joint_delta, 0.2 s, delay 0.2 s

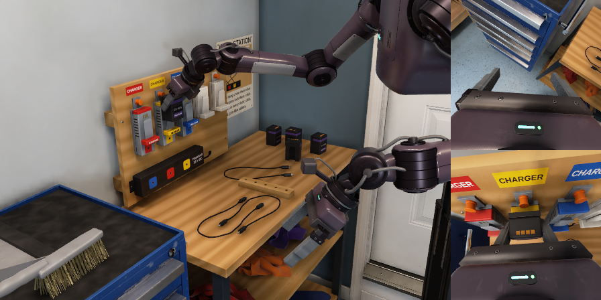R joints 34 25 -23 80 -13 -73 61, 716 -294 324, 58 -33 -74, -49 -87 0, 56. L joints -47 0 20 133 -27 -42 19, 364 308 223, 65 -1 -76, 1 -100 1, 110. Torso joints 945. Base. Camera 407 1062 719, 10 -92 -37, -100 -9 -3

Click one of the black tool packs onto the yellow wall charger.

R497505448438543567511490 L505501497498503494498500 B500500500
